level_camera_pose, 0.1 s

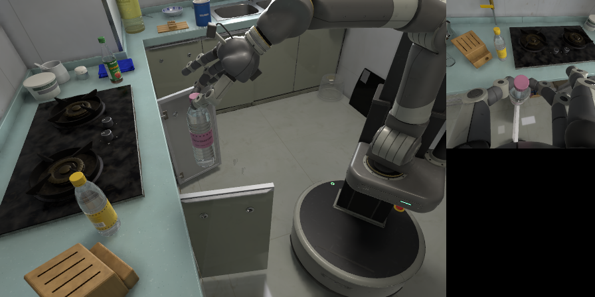R -88 348 571, -77 63 -6, -11 -3 99, 23, tips 0 -23 175, 30 96 176, 0 23 177, -30 100 175. Base. Camera 1480, -5 68 73, 100 8 0
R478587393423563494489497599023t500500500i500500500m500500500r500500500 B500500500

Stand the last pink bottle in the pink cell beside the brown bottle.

R478587393423563494489497599008t500524490m500464483 B500500486
